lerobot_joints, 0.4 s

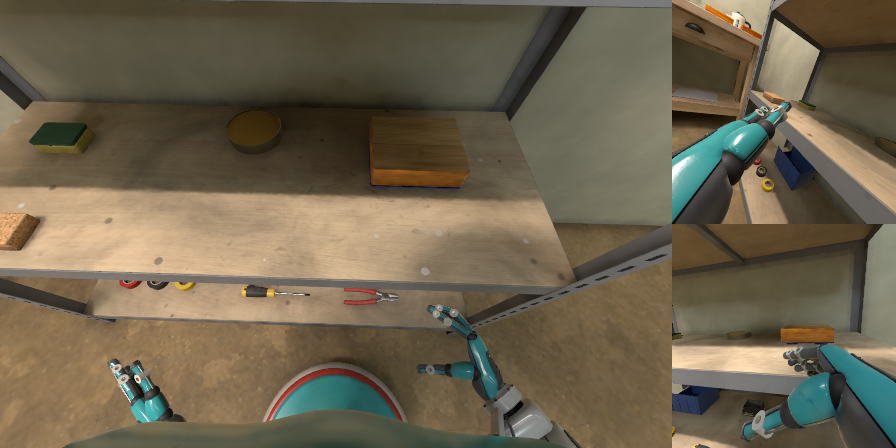R joints -43 32 0 119 -16 27 89, 209 -120 45, 34 84 -43, 92 -22 31, 63, tips 10 -8 81, 14 69 82, 3 70 83, -8 70 80, -19 69 68. L joints -43 29 -25 114 77 75 23, 173 216 37, 97 -5 -24, -9 -99 -13, 32, tips 46 -58 57, 22 -96 62, 4 -103 65, -15 -96 64, -32 -80 56. Torso joints 91. Head 2 60. Camera 157 2 436, 50 2 -87, 4 -100 0
{"right_j1.pos": -43.3, "right_j2.pos": 31.8, "right_j3.pos": 0.2, "right_j4.pos": 119.4, "right_j5.pos": -16.4, "right_j6.pos": 26.6, "right_j7.pos": 89.4, "right_grip.pos": 100, "right_thumb_x.pos": 9.8, "right_thumb_y.pos": -7.6, "right_thumb_z.pos": 81.3, "right_index_x.pos": 13.9, "right_index_y.pos": 69.4, "right_index_z.pos": 82.1, "right_middle_x.pos": 2.6, "right_middle_y.pos": 69.8, "right_middle_z.pos": 82.7, "right_ring_x.pos": -8.3, "right_ring_y.pos": 70.1, "right_ring_z.pos": 80.3, "right_little_x.pos": -18.6, "right_little_y.pos": 68.6, "right_little_z.pos": 67.6, "left_j1.pos": -43.4, "left_j2.pos": 28.5, "left_j3.pos": -24.7, "left_j4.pos": 113.8, "left_j5.pos": 77.0, "left_j6.pos": 75.0, "left_j7.pos": 23.2, "left_grip.pos": 50, "left_thumb_x.pos": 45.6, "left_thumb_y.pos": -58.1, "left_thumb_z.pos": 56.9, "left_index_x.pos": 22.5, "left_index_y.pos": -96.3, "left_index_z.pos": 61.8, "left_middle_x.pos": 3.7, "left_middle_y.pos": -103.5, "left_middle_z.pos": 64.5, "left_ring_x.pos": -14.8, "left_ring_y.pos": -95.7, "left_ring_z.pos": 64.3, "left_little_x.pos": -32.0, "left_little_y.pos": -80.4, "left_little_z.pos": 55.9, "t1.pos": 91.0, "pan.pos": 2.0, "tilt.pos": 59.9}

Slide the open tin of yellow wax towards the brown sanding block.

{"right_j1.pos": -42.1, "right_j2.pos": 32.3, "right_j3.pos": 0.1, "right_j4.pos": 119.6, "right_j5.pos": -16.5, "right_j6.pos": 24.7, "right_j7.pos": 89.7, "right_grip.pos": 100, "right_thumb_x.pos": 9.8, "right_thumb_y.pos": -7.6, "right_thumb_z.pos": 81.3, "right_index_x.pos": 13.9, "right_index_y.pos": 69.4, "right_index_z.pos": 82.1, "right_middle_x.pos": 2.6, "right_middle_y.pos": 69.8, "right_middle_z.pos": 82.7, "right_ring_x.pos": -8.3, "right_ring_y.pos": 70.0, "right_ring_z.pos": 80.3, "right_little_x.pos": -18.6, "right_little_y.pos": 68.6, "right_little_z.pos": 67.6, "left_j1.pos": -47.9, "left_j2.pos": 14.1, "left_j3.pos": -11.4, "left_j4.pos": 113.6, "left_j5.pos": 65.0, "left_j6.pos": 59.1, "left_j7.pos": 28.0, "left_grip.pos": 42, "left_thumb_x.pos": 45.6, "left_thumb_y.pos": -58.3, "left_thumb_z.pos": 56.8, "left_index_x.pos": 21.4, "left_index_y.pos": -89.3, "left_index_z.pos": 69.8, "left_middle_x.pos": 3.7, "left_middle_y.pos": -94.5, "left_middle_z.pos": 74.5, "left_ring_x.pos": -13.8, "left_ring_y.pos": -89.7, "left_ring_z.pos": 70.3, "left_little_x.pos": -31.0, "left_little_y.pos": -75.4, "left_little_z.pos": 60.9, "t1.pos": 92.1, "pan.pos": 2.0, "tilt.pos": 59.9}
